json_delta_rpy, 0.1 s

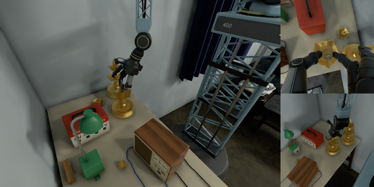R 520 -366 966, 37 -18 -91, -30 -95 7, 30, tips 0 -28 176, 30 103 173, 0 25 178, -30 102 173. Camera 862 206 1415, -51 -61 -61, -78 62 4

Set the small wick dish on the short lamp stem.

{"arm": {"position": {"x": -4.4, "y": 1.1, "z": 1.7}, "grip": 0.21, "index": {"index_x": 0.0, "index_y": 3.6, "index_z": -3.1}, "ring": {"ring_x": 0.0, "ring_y": 5.4, "ring_z": -4.1}}}
